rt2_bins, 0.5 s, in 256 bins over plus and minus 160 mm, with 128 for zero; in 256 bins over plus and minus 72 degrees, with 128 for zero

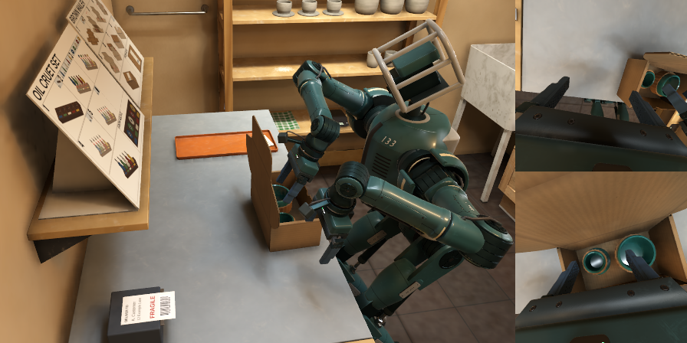R 443 125 993, 47 -1 -88, -1 -100 1, 85. L 416 355 1012, 18 -24 -95, 5 -97 26, 110. Base. Camera 714 1115 1728, -16 -82 -55, -98 17 3

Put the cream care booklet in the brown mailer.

0 121 36 137 128 128 105 57 128 128 128 128 128 128 1 128 128 128
